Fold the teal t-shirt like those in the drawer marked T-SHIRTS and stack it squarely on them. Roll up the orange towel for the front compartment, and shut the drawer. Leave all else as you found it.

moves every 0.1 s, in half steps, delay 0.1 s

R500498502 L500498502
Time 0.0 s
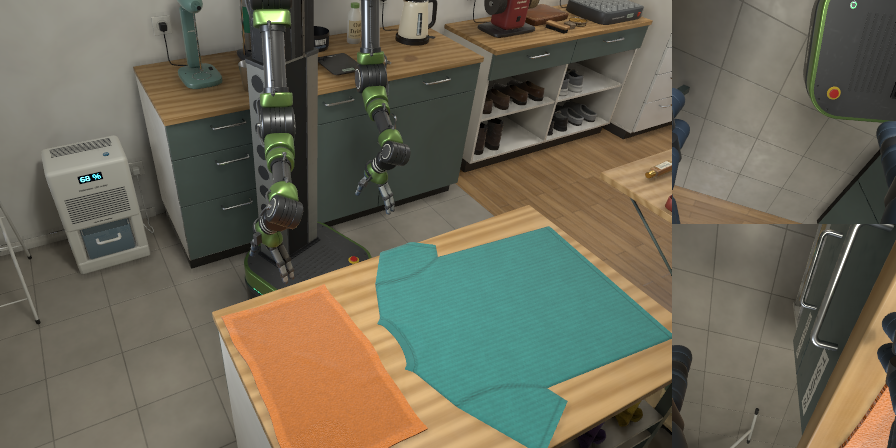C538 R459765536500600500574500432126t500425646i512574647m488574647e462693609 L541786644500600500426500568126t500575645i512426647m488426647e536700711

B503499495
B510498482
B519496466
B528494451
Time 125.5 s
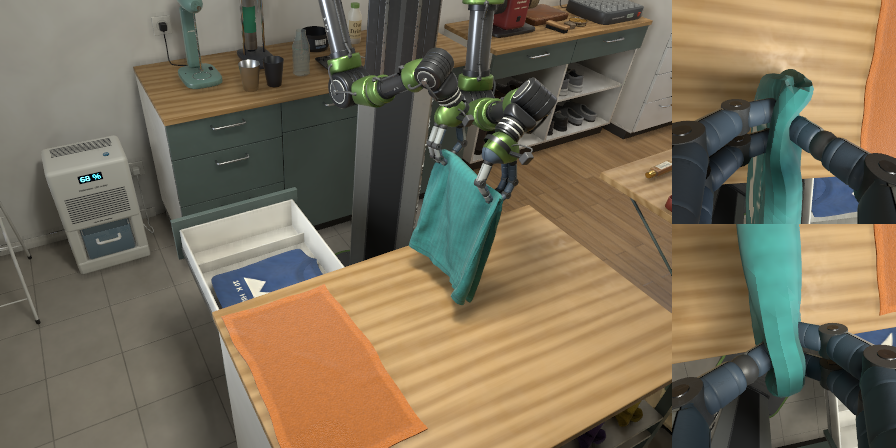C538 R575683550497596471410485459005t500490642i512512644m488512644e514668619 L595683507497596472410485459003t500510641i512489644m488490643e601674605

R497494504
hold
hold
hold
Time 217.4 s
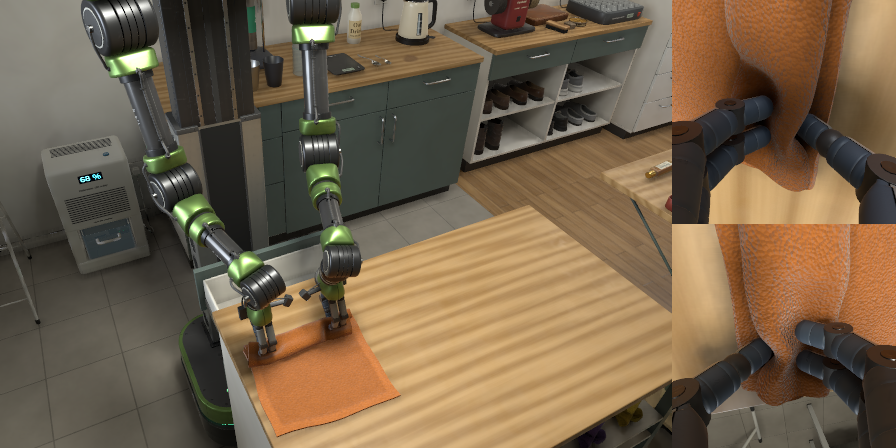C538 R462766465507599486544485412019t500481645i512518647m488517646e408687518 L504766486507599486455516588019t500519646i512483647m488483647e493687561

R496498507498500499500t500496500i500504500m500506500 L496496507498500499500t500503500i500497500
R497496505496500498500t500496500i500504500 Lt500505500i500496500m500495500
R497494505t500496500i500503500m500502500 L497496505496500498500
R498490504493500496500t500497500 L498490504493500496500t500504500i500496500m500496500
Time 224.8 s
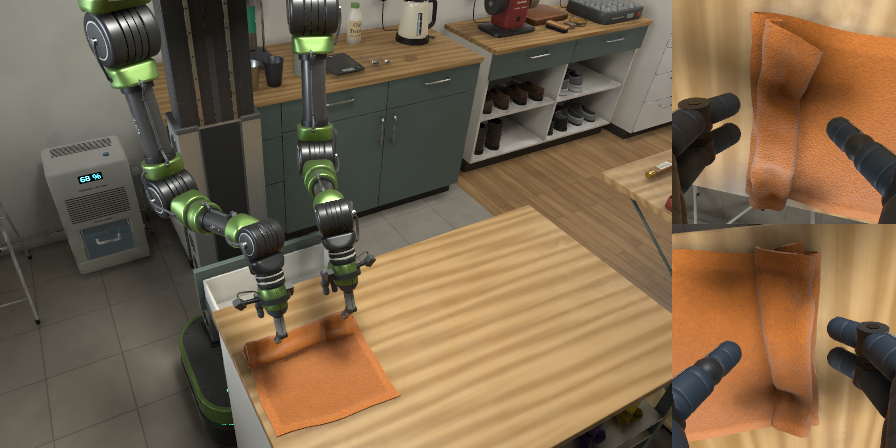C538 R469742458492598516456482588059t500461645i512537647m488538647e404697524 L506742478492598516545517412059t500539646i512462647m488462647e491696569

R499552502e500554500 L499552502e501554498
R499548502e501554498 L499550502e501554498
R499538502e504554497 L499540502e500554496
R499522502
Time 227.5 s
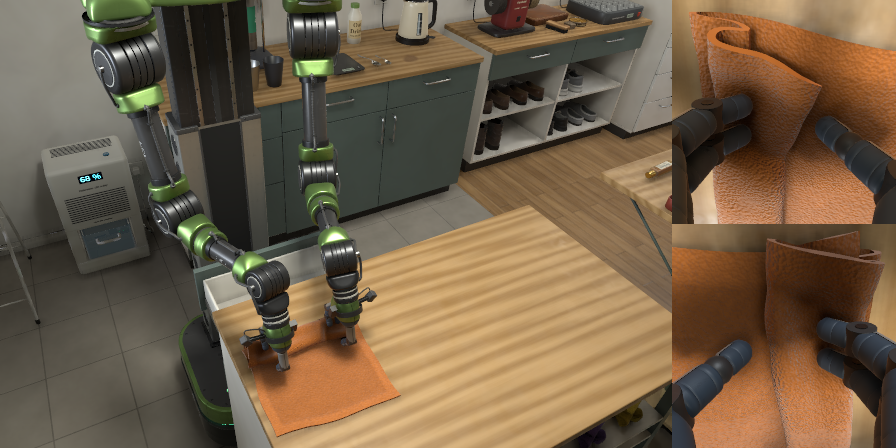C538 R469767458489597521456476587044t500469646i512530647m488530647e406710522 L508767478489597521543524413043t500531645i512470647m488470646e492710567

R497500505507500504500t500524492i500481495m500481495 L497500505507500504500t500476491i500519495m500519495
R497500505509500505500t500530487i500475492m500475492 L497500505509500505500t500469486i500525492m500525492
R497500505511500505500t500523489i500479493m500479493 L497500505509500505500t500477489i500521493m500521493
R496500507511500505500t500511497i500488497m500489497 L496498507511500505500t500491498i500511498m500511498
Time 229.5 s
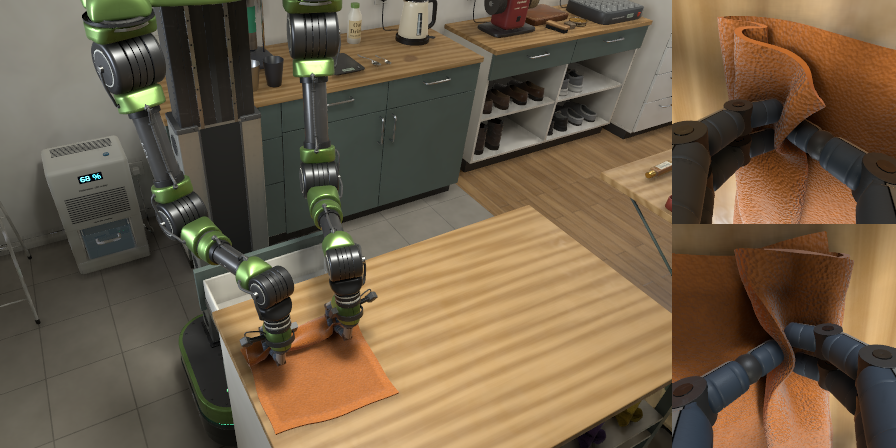C538 R467766462482592535459461582001t500492642i512508643m488511644e409708519 L506766482482592535541539418001t500509642i512491643m488490644e493708562

R498494504489500495500 L498494504489500495500i500518492
L498496504
R498496504495500497500 L498496504495500497500
R498492504493500496500 L498492504493500496500t500477486
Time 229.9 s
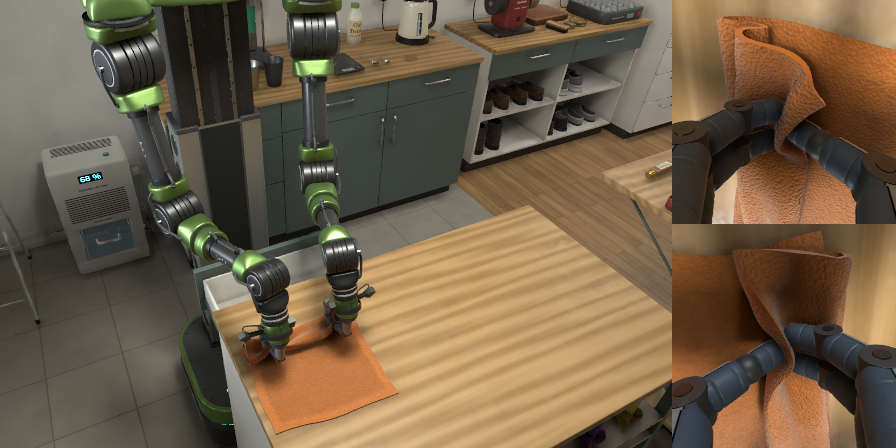C538 R467765462485595529457468585001t500492642i512508643m488511644e406709522 L506765482485595529542532415001t500509642i512491643m488490644e492709566

R497488505491500495500 L497488505489500495500
R495484509489500495500 L495484509489500495500
R495482511488500494500m500480491 L495482511489500495500
R495482511488498494500 L495482511489500495500
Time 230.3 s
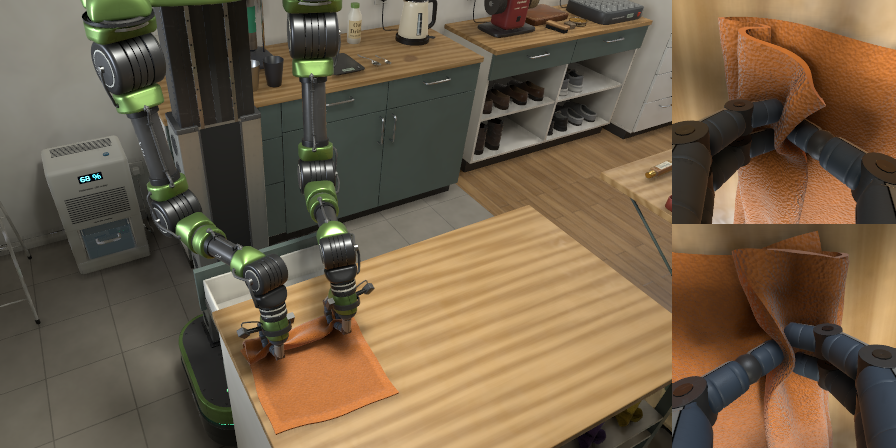C538 R467764463488596524457473586000t500492642i512508643m488511644e404710524 L506764483488596524543527414001t500509642i512491643m488490644e491710570

R495480511489498495500 L494482512489500495500m500519491
R494480512491500495500 L494478512489500495500
R493478514491500495500 L493478514491500495500
R492476516493500496500 L492476516493500496500
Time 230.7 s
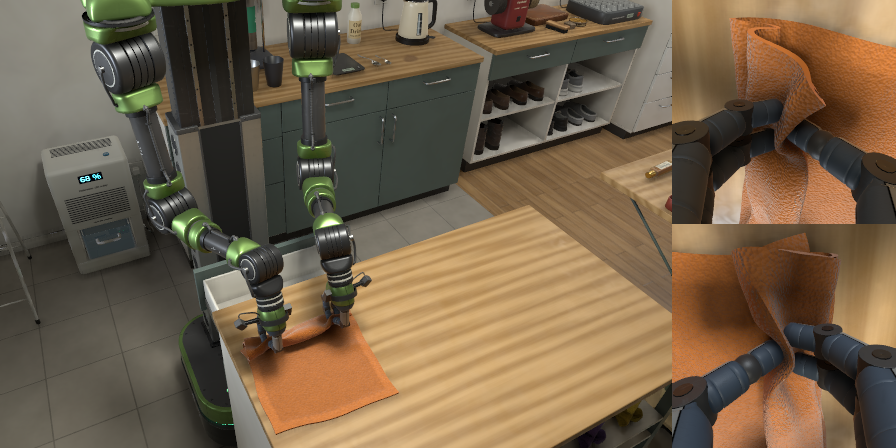C538 R466761464491598518455480587000t500492642i512508643m488510644e400711528 L505761484491598518544520412001t500509642i512491643m488490644e490711575

R491474518493500496500 L491474518493500496500
R489472521493500496500 L490472520493500496500
R491476518 L491476518
R494484512496500498500 L494486512496500498500
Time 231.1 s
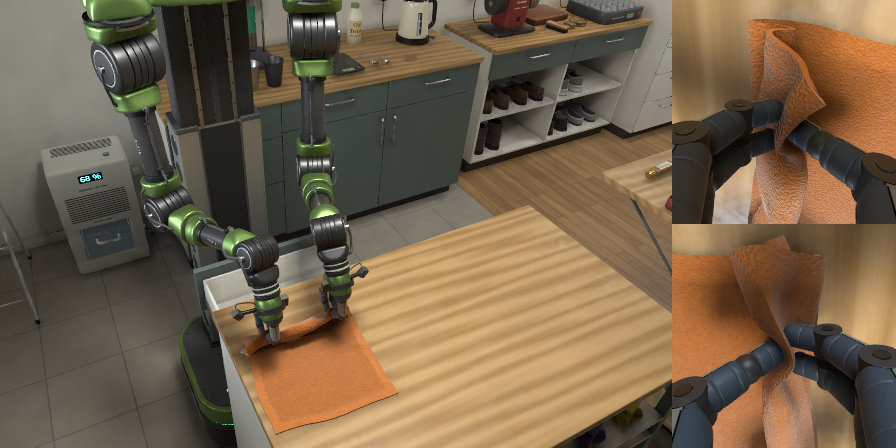C538 R465757467493599514455485588000t500492642i512508643m488510644e397712532 L504757487493599514544516412001t500509642i512491643m488490644e489712579

hold
Lm500519491
L499498502
hold
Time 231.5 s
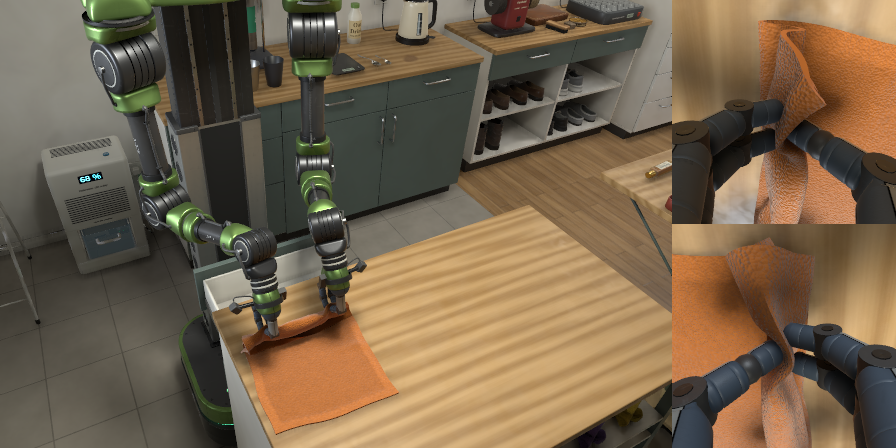C538 R464755468494599512455486588000t500492642i512508643m488510644e395712533 L503755488494599512544514411001t500509642i512491643m488490644e489712581

R498498504 L498496504
R493490514498500499500 L493486514498500499500
R487482525496500498500 L489474526496500498500
R482476536495500497500 L484468535495500497500
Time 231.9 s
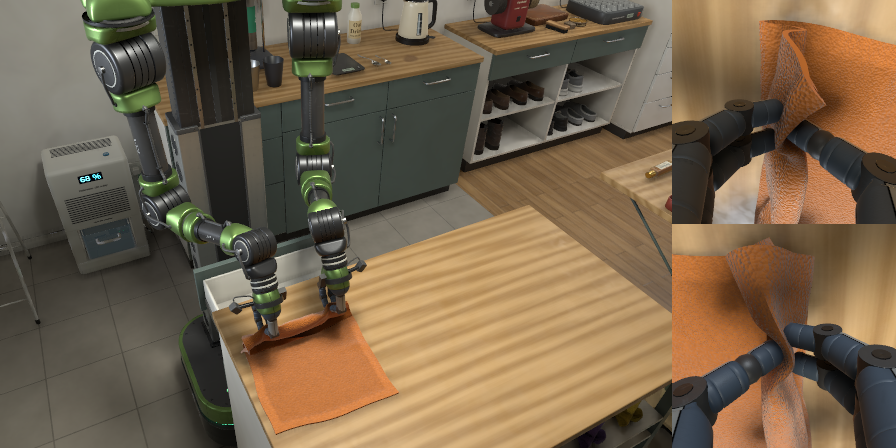C538 R464755469494599512455486588000t500492642i512508643m488510644e395712533 L503755488494599512544514411001t500509642i512491643m488491644e489712582

R479476541495500497500 L482466540495500497500
R480480544495500497500 L481472542495500497500
R480486544495500497500 L483480543495500497500
R480492544495500497500 L483490543495500497500
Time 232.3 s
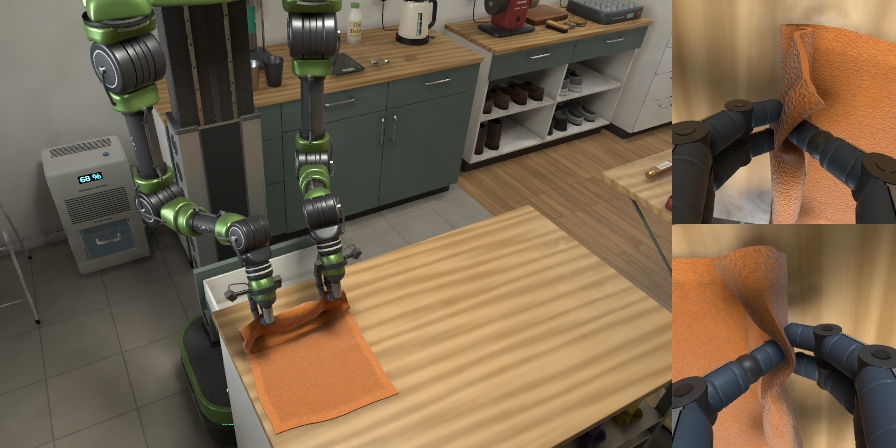C538 R461751475495599509455490589000t500492642i512508643m488510644e390712538 L500749494495599509545510411001t500509642i512491643m488491644e488712588

R479498545493500496500 L482494545495500497500
R477502549493500496500 L481498546493500496500
R476504551493500496500 L480498548493500496500
R476506551493500496500 L478500547493500496500
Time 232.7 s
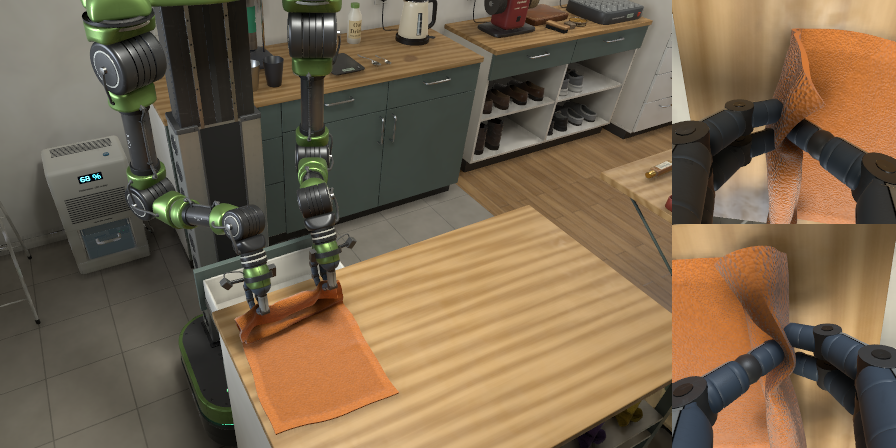C538 R458751482497600505455494589000t500492642i512508643m488510644e382712543 L498748501497600506545507411001t500509642i512492643m488491644e487712597

R476508551495500497500 L480500548493500496500
R476510551495500497500 L481502546493500496500
R477510549495500497500 L481502546
R478512547495500497500 L480504544496500498500
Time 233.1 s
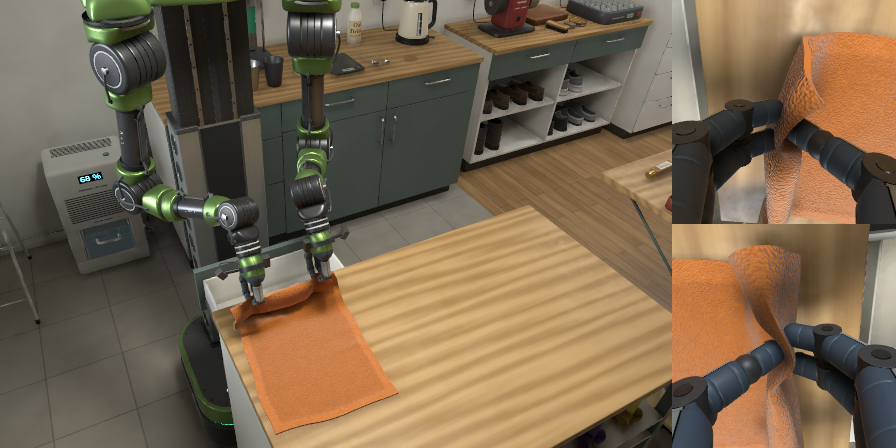C538 R454752490499600502455498589000t500492642i512508643m488510644e373710547 L494748509499600502545502411001t500509642i512492643m488491644e488710608

R480514544 L483506543
R481516542 L483510541
R482520540 L484514539
R482524540 L484520539
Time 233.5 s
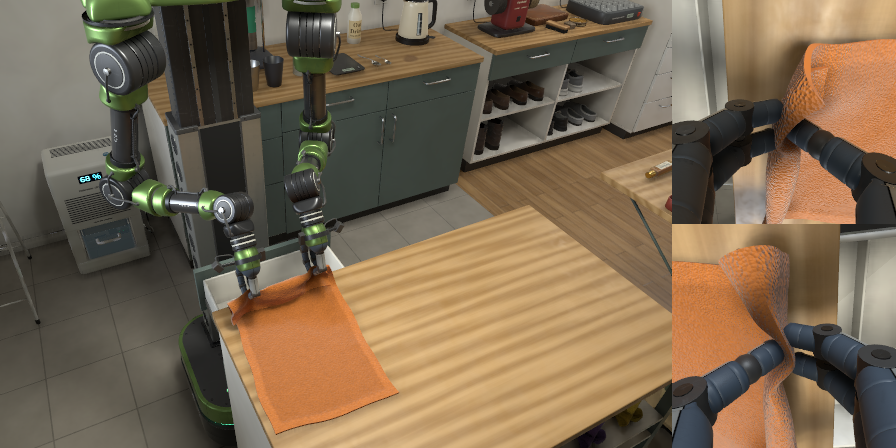C538 R450754497500600499455501589000t500492642i512508643m488510644e365708549 L491749516500600500545500411001t500509642i512492643m488491644e490708616

R483526538 L484526539
R483528538 L485528537
R484528535 L487528534
R487520525 L490522524
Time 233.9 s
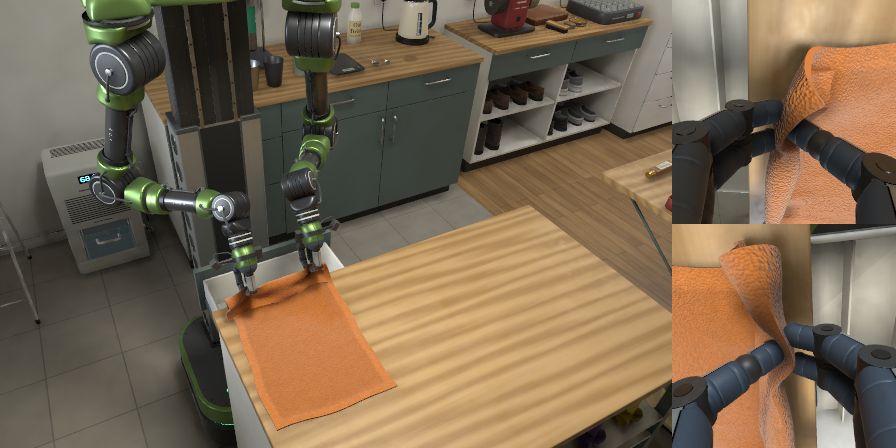C538 R448758504500600500455500589000t500492642i512508643m488510644e359706549 L489753522500600500545500411001t500509642i512492643m488491644e493706623

hold
hold
hold
R500500500
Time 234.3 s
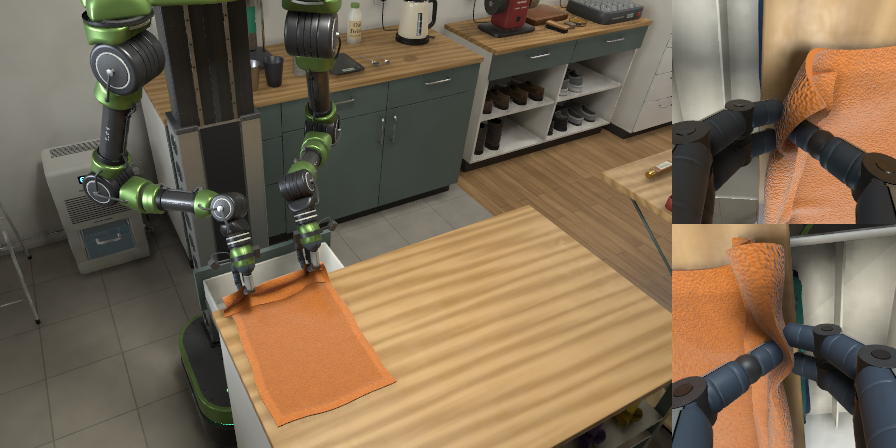C538 R446761507500600500455500589000t500492642i512508643m488510644e356705548 L488756525500600500545500411001t500509642i512492643m488491644e494704625

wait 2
R496506507 L495508511
R493510514 L489520521
R489514517 L485528528
R489514517 L485528528
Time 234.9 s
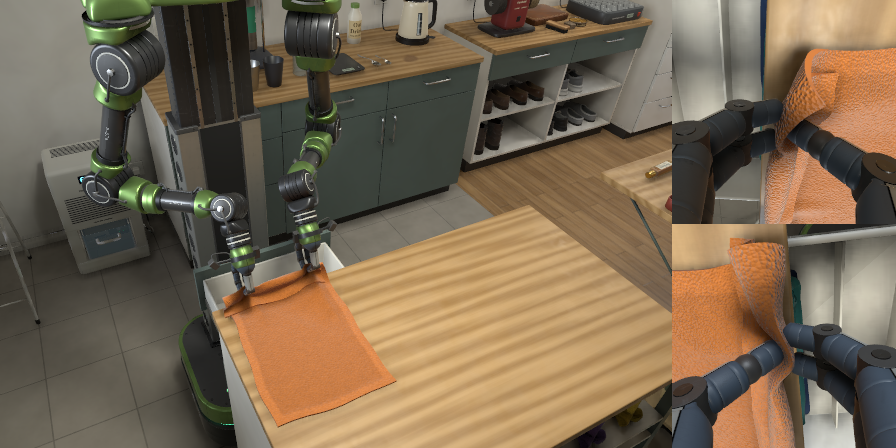C538 R446762508500600500455500589000t500492642i512508643m488510644e355705548 L487757526500600500545500411001t500509642i512492643m488491644e495704626

R489514517 L486526527
R492514516 L487524525
R493512514 L489522521
R494510512 L490520520
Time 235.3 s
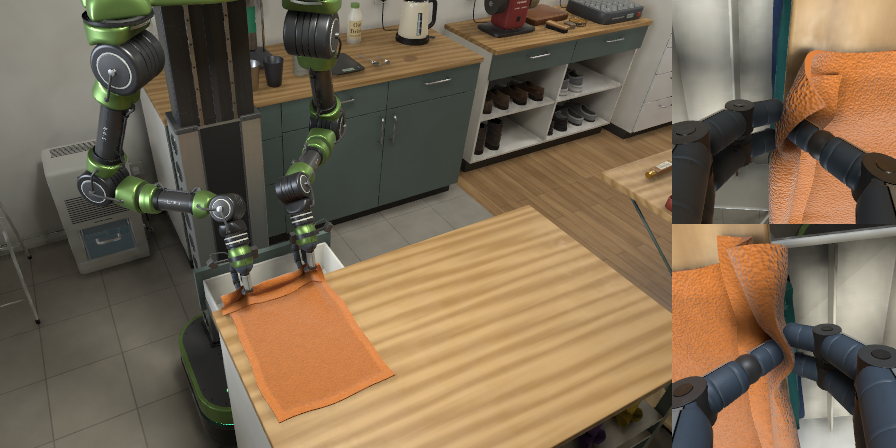C538 R444764510500600500455500589000t500492642i512508643m488510644e353704547 L484762531500600500545500411001t500509642i512492643m488491644e499702629

R495510511 L491518518
R495508509 L492516516
L495512511
hold
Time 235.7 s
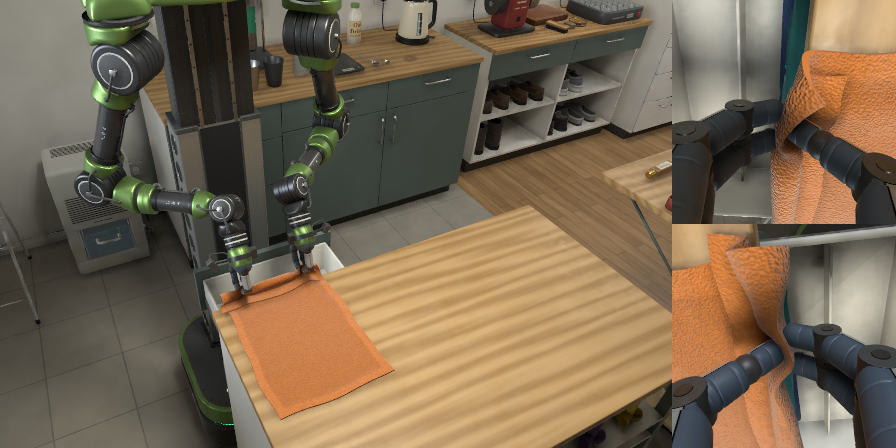C538 R443766512500600500455500589000t500492642i512508643m488510644e351704546 L483765534500600500545500411001t500509642i512492643m488491644e502701631

hold
hold
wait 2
R501500498 L501500498 B499500500
R503500495 L503500495 B497501500
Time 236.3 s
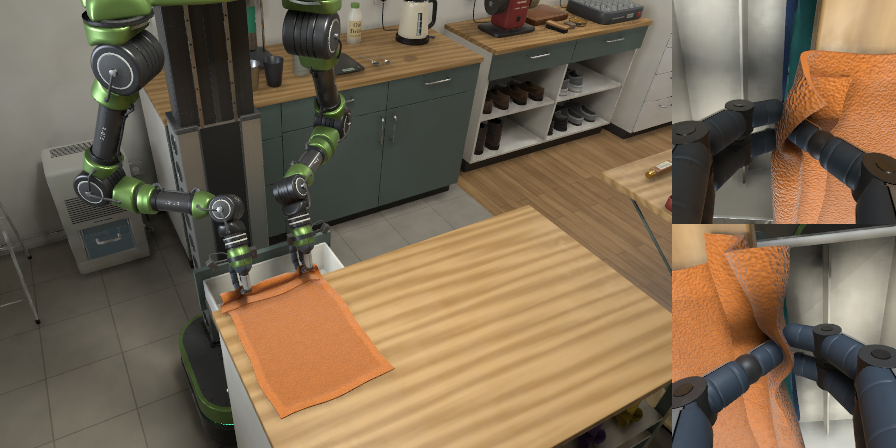C538 R443766513500600500455500589000t500492642i512508643m488510644e351704546 L483766534500600500545500411001t500509642i512492643m488491644e502701631

R503500490 L503500490 B495501500
R505500487 L505498487 B493501500
R506500483 L506498483 B491501500
R508498480 L508498480 B490501500
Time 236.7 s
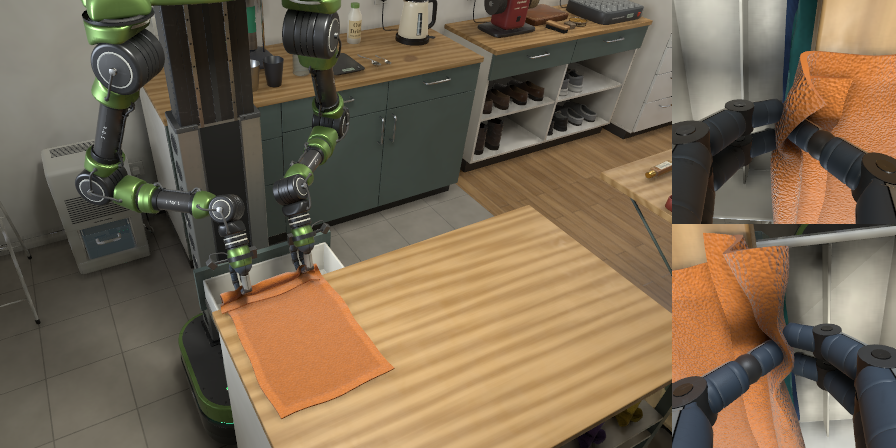C538 R443766513500600500455500589000t500492642i512508643m488510644e351704549 L483766535500600500545500411001t500509642i512492643m488491644e500702632

R510498476 L511500474 B488501500
R511498470 L511500470 B487501500
R512500468 L512500468 B486502500
R513500466 L513498466 B485502500
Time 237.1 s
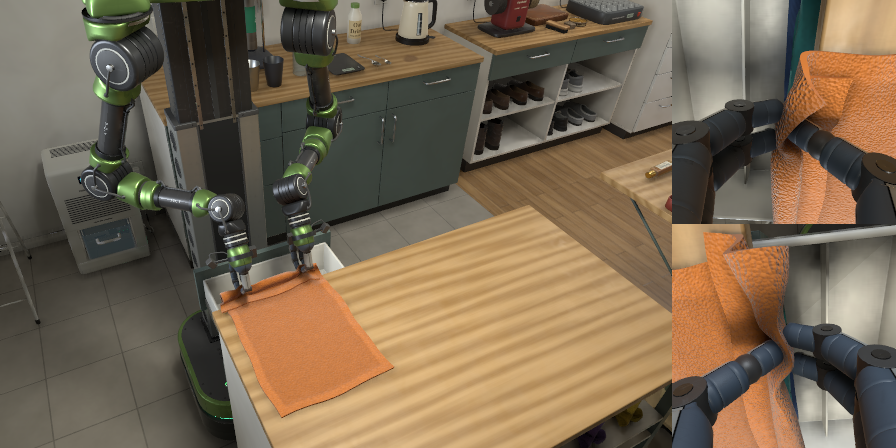C538 R443766513500600500455500589000t500492642i512508643m488510644e353705555 L482766535500600500545500411001t500509642i512492643m488491644e495703634

R514500464 L516498465498500499500 B484502500
R515500463 L515498463 B484501500
R515498463 L515498463 B484501500
R514498460 L514500460 B484502500
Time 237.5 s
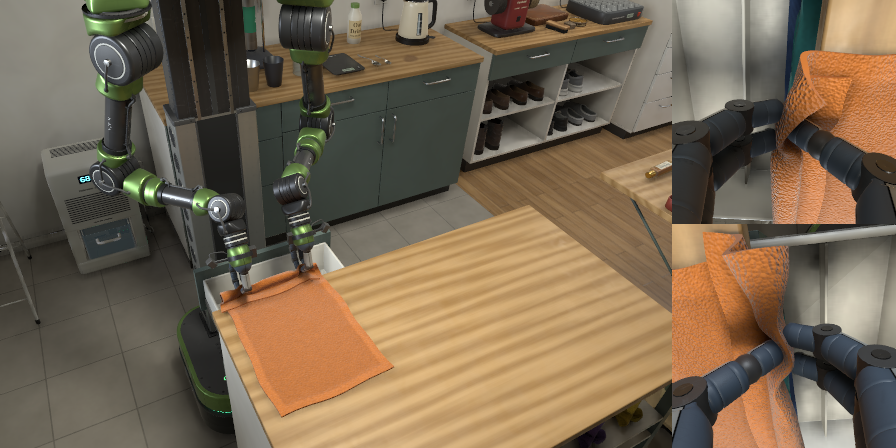C538 R443767514500600500455500589000t500492642i512508643m488510644e355707563 L482766535500600500545500411001t500509642i512492643m488491644e489705636

R513498462 L513500462 B485502500
R515500463 L514500464 B485502500
R513500466 L515498467 B486502500
R512500468 L512498468 B487502499
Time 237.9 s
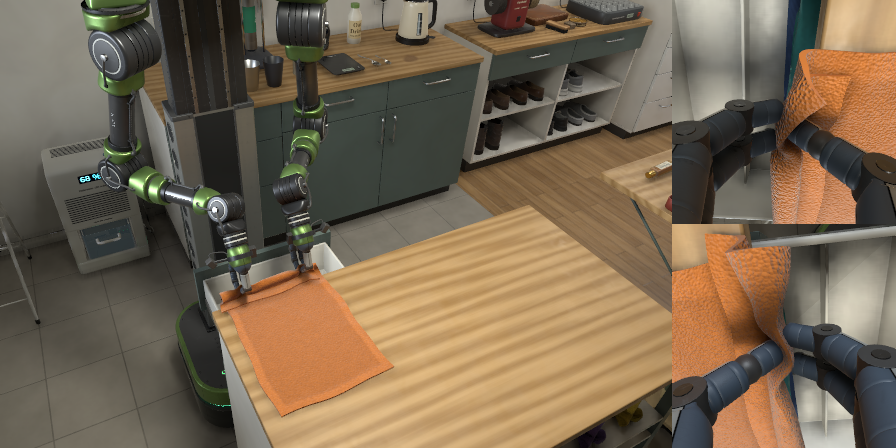C538 R443766513500600500455500589000t500492642i512508643m488510644e359708569 L482766535500600500545500411001t500509642i512492643m488491644e484708636

R510500471 L510500471 B488501499
R511500474 L510500471 B489501500
R509498478 L509500478 B491501501
R506498483 L507498481 B493501500
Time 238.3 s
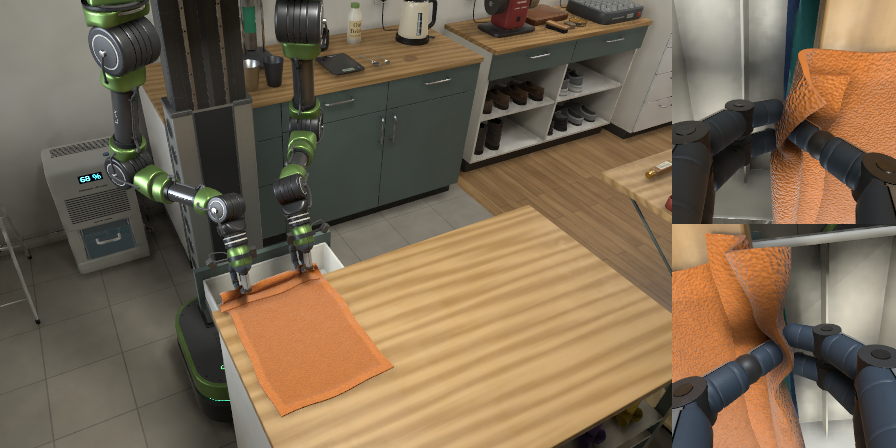C538 R443766513500600500455500589000t500492642i512508643m488510644e361709574 L482766535500600500545500411001t500509642i512492643m488491644e480709637

R506500485 L506498488 B495500500
R503500490 L503500490 B497500500
hold
hold
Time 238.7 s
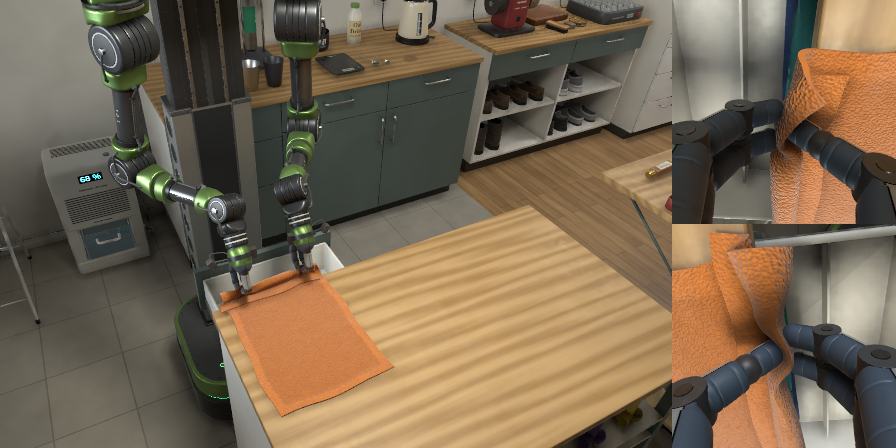C538 R443766513500600500455500589000t500492642i512508643m488510644e362710575 L483766535500600500545500411001t500509642i512492643m488491644e479710636

hold
hold
hold
R501498498512500506500 L501500498512500506500
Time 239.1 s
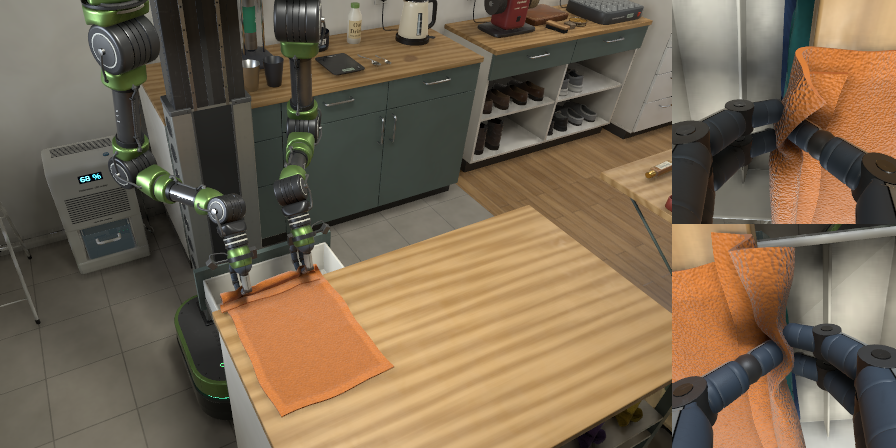C538 R443766512500600500455500589000t500492642i512508643m488510644e363710575 L483766534500600500545500411001t500509642i512492643m488491644e479710636

R503498495525500513500 L504500493525500513500
R506498492536500518500 L505500487536500518500
R507498490539500520500 L506500485539500520500
R507498490539500520500 L505500487539500520500
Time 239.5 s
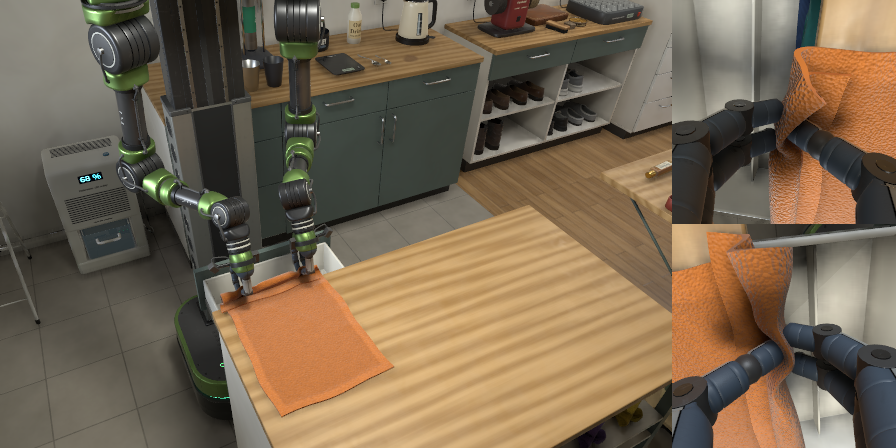C538 R443766512493599513456485588000t500492642i512508643m488510644e369711572 L483766533493599513544515412001t500509642i512492643m488491644e478711629

R505498491539500520500 L505498489539500520500
R505498491537500519500 L505498491539500520500
R505500491537500519500m500480490 L505500491537500519500
R505502489536500518500 L505502489536500518500
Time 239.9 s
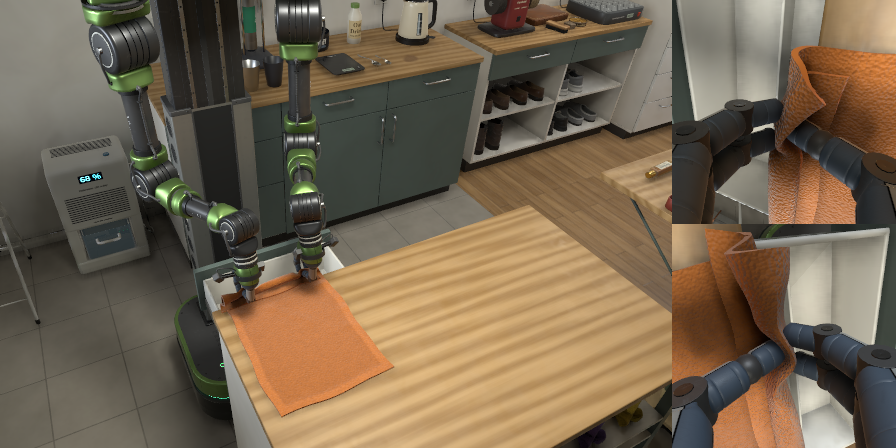C538 R444766511482592535459461582000t500492641i512508643m488510645e380712563 L484766531482592535541540418001t500509642i512491644m488490644e478712614

R505504489536500518500i500482491 L505504489536500518500i500518491
R505504489537500516500 L505504489537500516500
R505504491537500516500 L505504491537500516500
R505502491536500518500 L505504491536500518500m500520490
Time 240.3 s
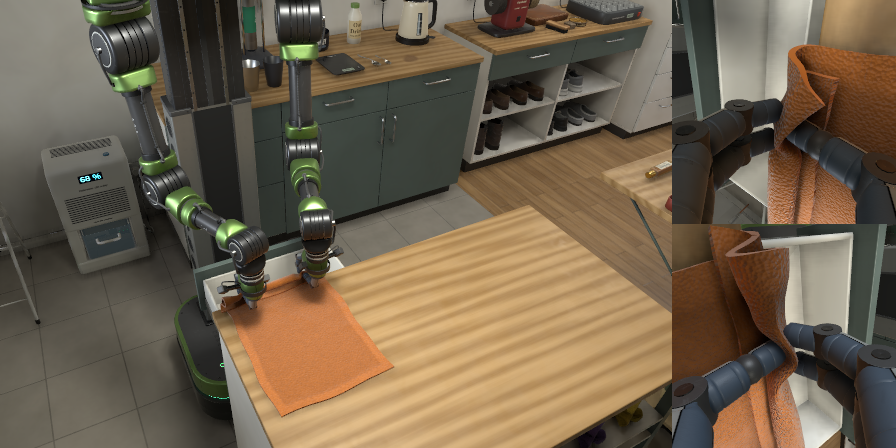C538 R445767509473580553464440572000t500493641i512508644m488510645e391711554 L484767530473580554536560429001t500509642i512491644m488490644e480711600

R505502491534500517500 L505502491534500517500
R505502491534500517500 L505502491534500517500
R505502491532500516500 L505502491532500516500
R503500495523500512500 L503500495523500512500
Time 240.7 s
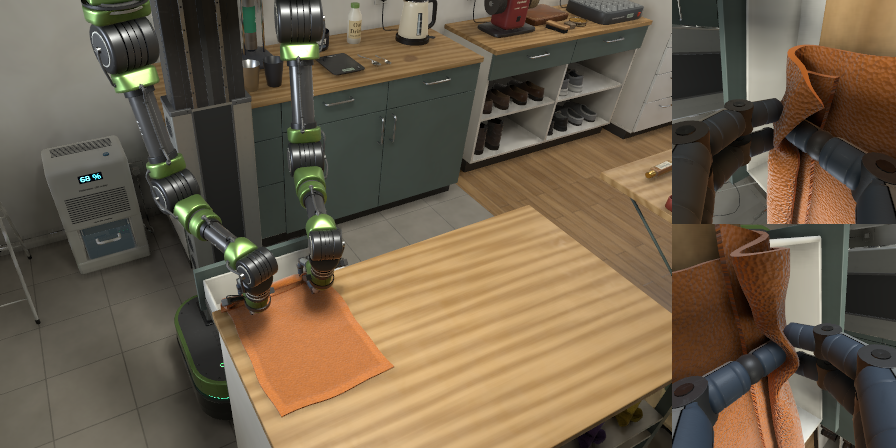C538 R446767508466564568471423558000t500493641i512508644m488510645e399708544 L485767529466564568529577443001t500508641i512491644m488490645e483708587

hold
hold
hold
hold
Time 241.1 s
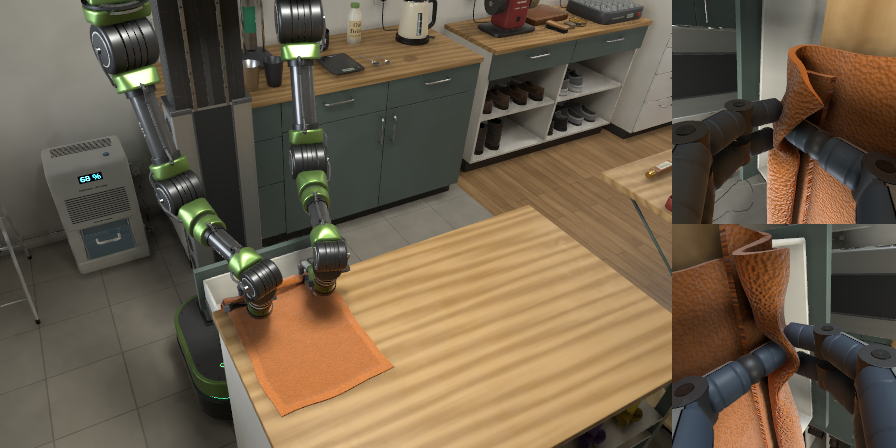C538 R446767507463557573474418551000t500493641i512508644m488510645e404705538 L485767528463557573526582449001t500508641i512491644m488490645e485705580

hold
hold
R502498496489500495500i500482491 L502498496489500495500
R504496493480500490500t500519489i500484492m500482491 L504496493480500490500t500479488i500518492m500520491
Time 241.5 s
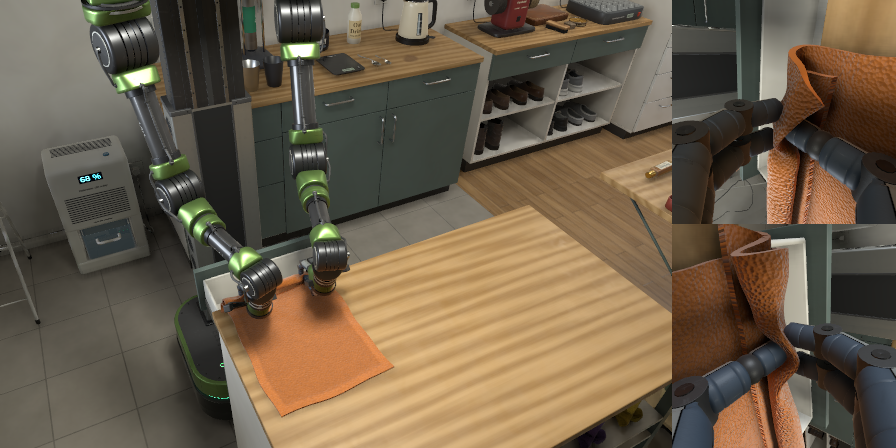C538 R446767507463558573474418552000t500493641i512508644m488510645e404705538 L485767528463558573526582448001t500508641i512491644m488490645e485705580

R504496493472500485500t500516492i500486494m500484493 L504494493472500485500t500481490i500516493m500518492
R505494491468500484500t500515493i500488495m500486494 L504494493470500485500t500483492i500513494m500515493
R504494493468500484500t500510496i500492497m500490496 L504496493468500484500t500488495i500509496m500511495
R504494493468500484500t500499501i500501500m500499499 L504496493468500484500t500490496i500507497m500509496
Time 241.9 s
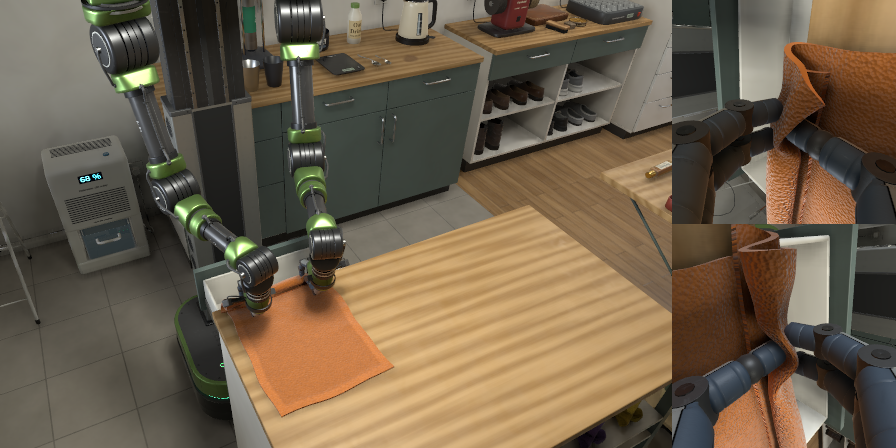C538 R447767505468571563468430564000t500493642i512509644m488510645e400708543 L486767526468571563532571437001t500509642i512491644m488490645e483708586

R504496493468500484500t500491504i500507502m500505502 L504496493468500484500t500494498i500504499m500506498
R503496495468500484500t500488504i500509502m500507502 L503494495468500484500t500503501i500497501m500499500
R502496496468500484500t500488503i500508502m500507502 L502494496468500484500t500509503i500493502m500494501
R500494500470500485500t500493501m500505501 L501494498468500484500t500511503i500491502m500492502
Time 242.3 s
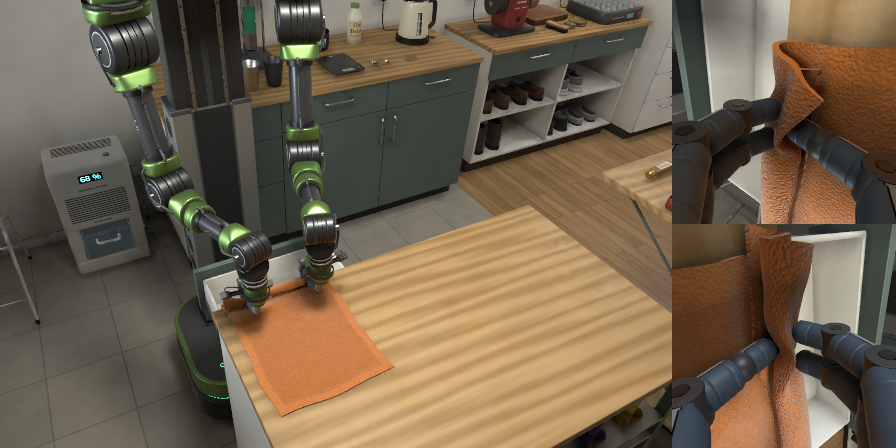C538 R448767504476584548462446575014t500484645i512516646m488515646e394710550 L487767524476584549538554425005t500511643i512489645m488489645e481710595

R499496502470500485500t500495500m500503500 L501496503468500484500t500510502i500492501m500492501
R499496502468500484500i500501500 L499496502468500484500t500505501i500496501m500496501
R499496502468500484500 L498496504467500485500t500501500
R498494504468500484500 L498494504468500484500
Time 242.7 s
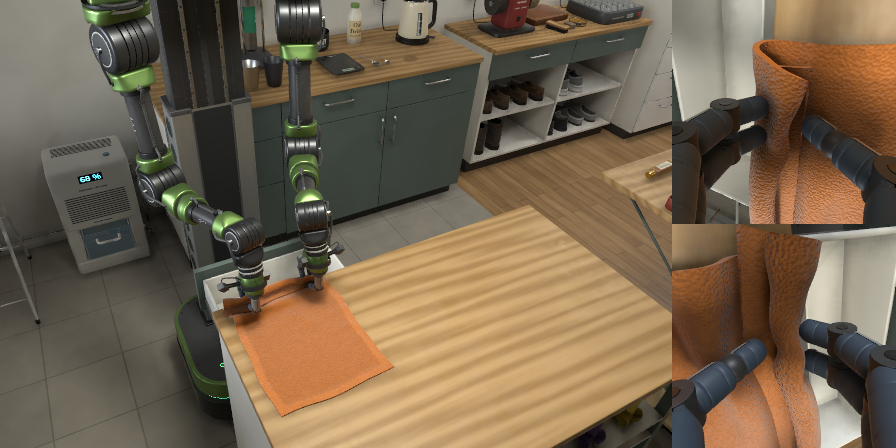C538 R448766503484593532458464583023t500479645i512519647m488519647e387712557 L487766524484593532542536417023t500521645i512481647m488481647e479712605

R497492505468500484500t500500501 L497492505468500484500
R497492505468500484500t500501500 L497492505468500484500
R497492505468500484500t500502500 L497490505468500484500
R496492507468500484500i500499500m500499500 L496490507468500484500
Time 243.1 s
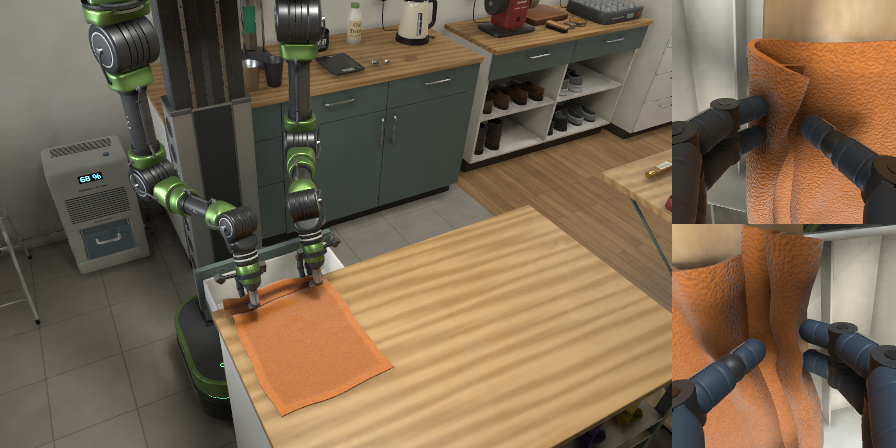C538 R448765503493599514456484588023t500479646i512519647m488519647e379712565 L487765524493599514545516412022t500520645i512481647m488481647e478712616

R496490507467500485500 L496490507468500484500
R494490508470500485500 L495490509470500485500
R496492507477500488500 L497492505478500491500
R497496505
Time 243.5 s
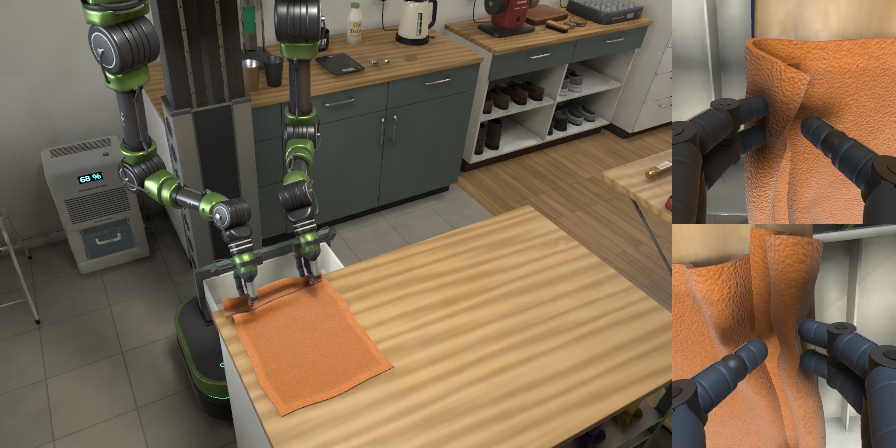C538 R448764504502600496455504589021t500480646i512518647m488518647e370711571 L487764525502600496545496411022t500520645i512481647m488481647e478711627

hold
hold
R500500500
hold
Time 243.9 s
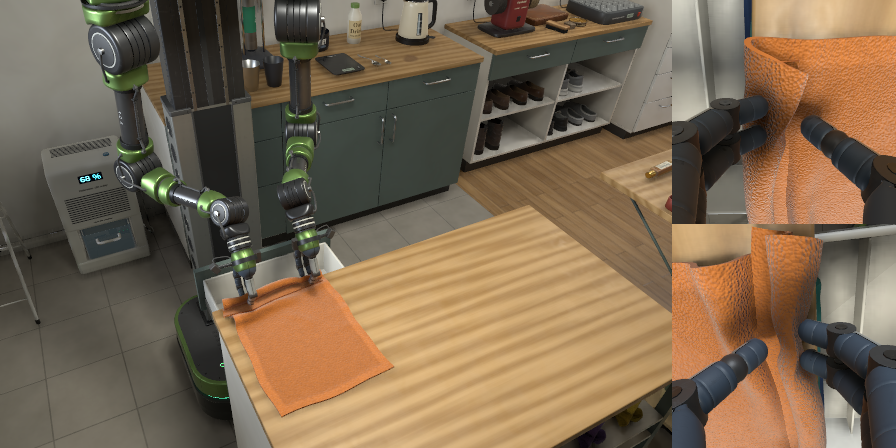C538 R448764504504600493455508589021t500480646i512518647m488518647e367711573 L487764524503600493545492411022t500520645i512481647m488481647e478711630

hold
R498498504502500501500t500498500i500503500m500503500 L497496505504500502500t500498499i500503499m500502499
R498500504504500502500t500496500i500504500m500504500 L495494509507502504500t500495498i500505498m500505498
R497500505505500503500t500496500i500505500m500505500 L495494511511502505500t500499500i500502499m500502499
R497500505505500503500t500497500 L494496512509500505500t500499500i500501500m500501500
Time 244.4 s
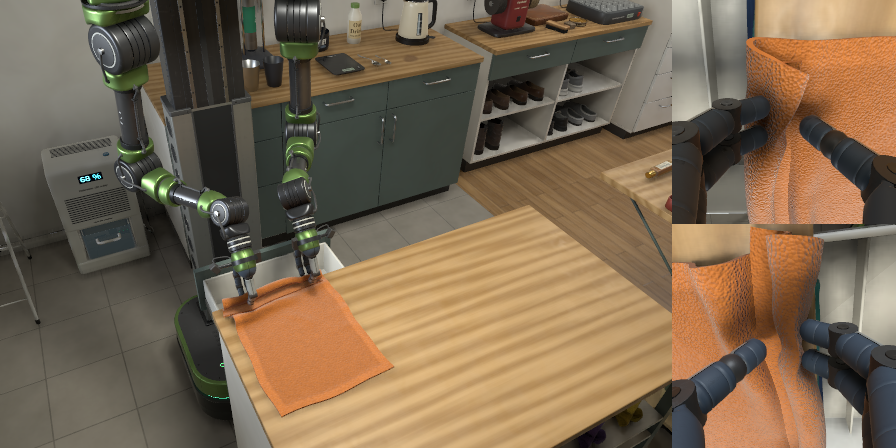C538 R448764504503600494455507589025t500478646i512520647m488520647e367711573 L487763525502600495545494411019t500519644i512483646m488483646e478711630

R495502509502500501500t500495500i500505500m500505500 L492498516500500500500t500501501
R495504511496500498500t500497500 L489502521488500494500t500504501i500496501m500496501
R493506514493500496500t500494500i500507500m500507500 L488506523479500489500t500506501i500494501m500494501
R493508514491500495500t500497500i500503500m500503500 L488508523475500487500i500494500
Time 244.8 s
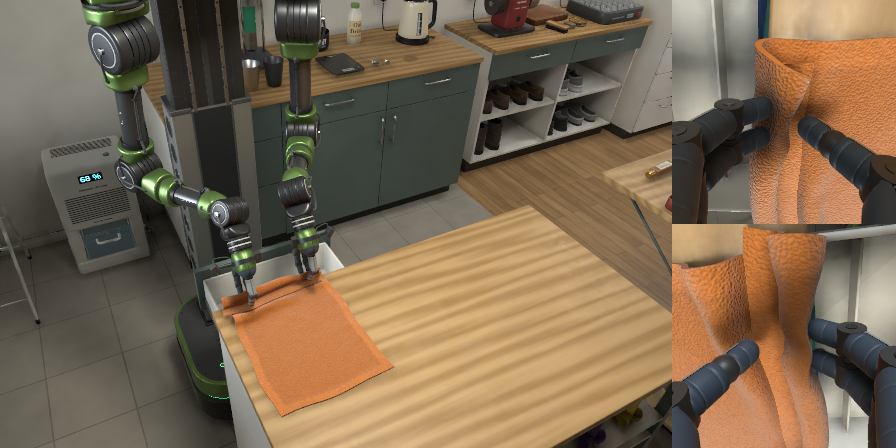C538 R447764505503600495455506589035t500473646i512525647m488525647e367711573 L486763527502600496545496411019t500519645i512483646m488483646e478711632

R494508512488500494500t500496500i500504500m500504500 L491510518473500486500t500504500i500495500m500495500
R495510511486500493500t500497500i500503500m500503500 L494510512473500486500t500503500i500496500
R495508509484500492500 L495510509473500486500
R496508507482500491500t500498500m500502500 L496512507475500487500t500502500i500498500m500498500
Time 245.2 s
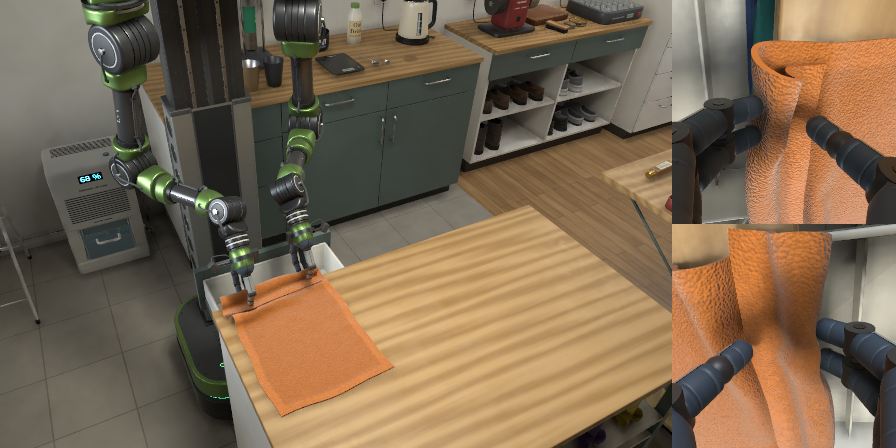C538 R446766507506599489456513589044t500469646i512530647m488530647e362710575 L484765530509598481544479413031t500525645i512477647m488477647e481708641

R496508507482500491500 L496512507475500487500
R496508507482500491500t500498500i500501500m500501500 L496510507475500487500i500498500m500498500
R496508507482500491500t500499500m500501500 L496510507475500487500t500501500i500499500
R496508507482500491500t500499500i500502500m500502500 L497510505475500487500t500501500i500498500m500498500
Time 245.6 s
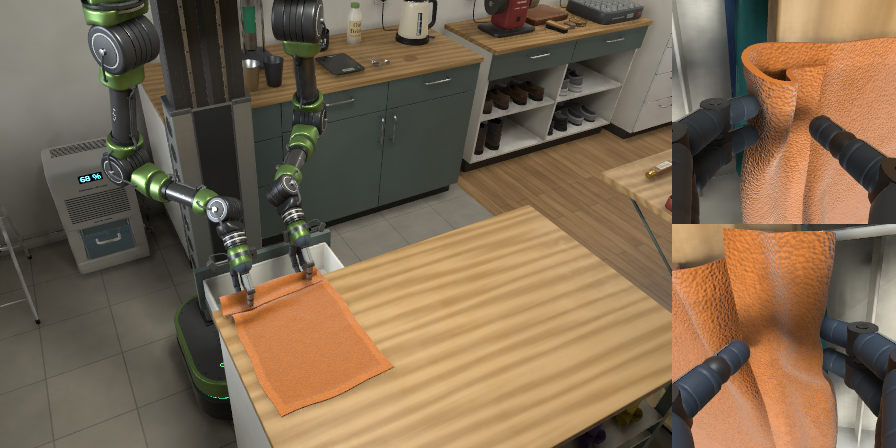C538 R446767508511597479457524587047t500467646i512531647m488532647e357709576 L484766531517593468542464417034t500526645i512475647m488475647e484706647

R496506507482500491500t500499500 L497508505473500486500t500501500i500499500
R496504507482500491500t500501500i500499500m500499500 L497508505475502487500t500499500i500501500m500501500
R495504506482500491500t500505499i500495499m500496499 L496506503478502491500t500499500i500501500m500501500
R496504507482500491500t500503500i500496500m500496500 L497504501483502494500
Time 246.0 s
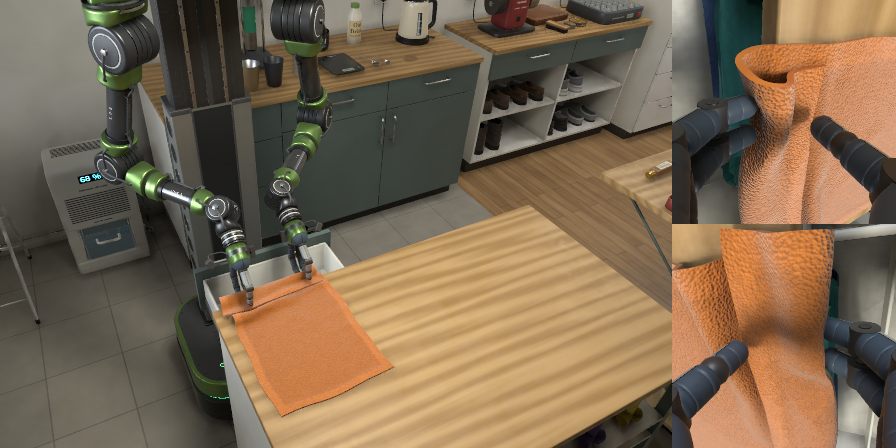C538 R445768508515594469458535584049t500466646i512533647m488533647e353707577 L484768531524586454539449423037t500527646i512473647m488473647e489705649

R496504507480500490500t500502500m500498500 L497504501488500494500t500496499i500503499m500503499
R496504507480500490500t500505499i500496499m500496499 L499502502489500495500t500497500i500503500m500503500
R496504507480500490500t500501500i500499500m500499500 L500502500489500495500m500502500
R496502507480500490500t500503500i500497500m500497500 L500502500489500495500t500498500i500502500m500502500
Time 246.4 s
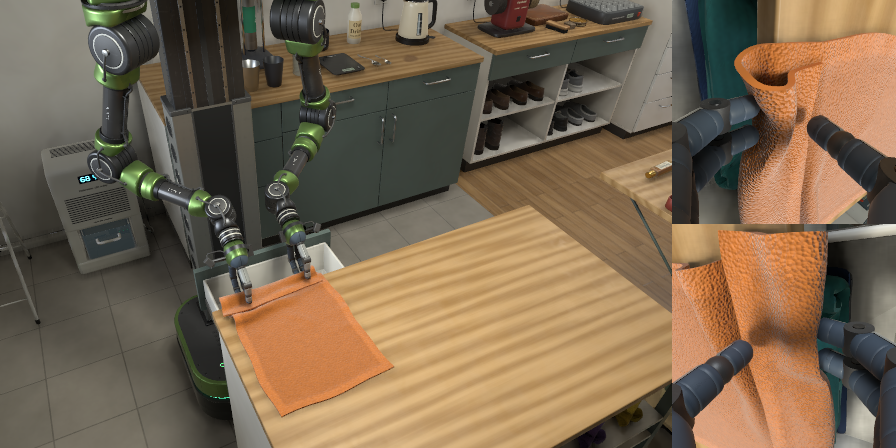C538 R445769509520589459460546580041t500470645i512528647m488529646e348706576 L484768531526581447536441428031t500524645i512476646m488476646e491705649

R496502507480500490500t500502501 L500502500491500495500t500498500
R496502507480500490500t500504500i500495500m500496500 L499504502491500495500t500494498i500505499m500504499
R497502505480500490500t500505500i500495500m500496500 L499504502491500495500t500499500i500501500m500501500
R497502505480500490500t500505500i500495500m500496500 L500502500489500495500t500497499i500503499m500502499
